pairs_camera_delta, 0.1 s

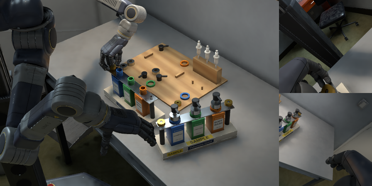R -34 126 1084, 7 77 63, 92 -29 26, 96, tips 15 -12 123, 21 106 124, 4 106 125, -13 107 122, -28 104 102. L -109 -113 1769, 7 77 63, 90 -32 30, 29, tips 16 -25 124, 24 -69 125, 6 -70 125, -9 -40 64, -21 -39 57. Base. Camera 1160, -7 -77 -63

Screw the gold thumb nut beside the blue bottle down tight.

R: position x=+0 y=+0 z=+0 thumb thumb_x=+0 thumb_y=+0 thumb_z=+0 | L: position x=-1 y=+1 z=+0 rotation rx=-2.1 ry=-18.3 rz=-15.1 grip=+1 thumb thumb_x=-1 thumb_y=-1 thumb_z=+0 index index_x=+0 index_y=+1 index_z=+0 middle middle_x=+0 middle_y=+1 middle_z=+0 ring ring_x=-1 ring_y=+0 ring_z=+2 little little_x=+0 little_y=+0 little_z=+2 | base forward=+0 left=+0 turn_left=+0.0
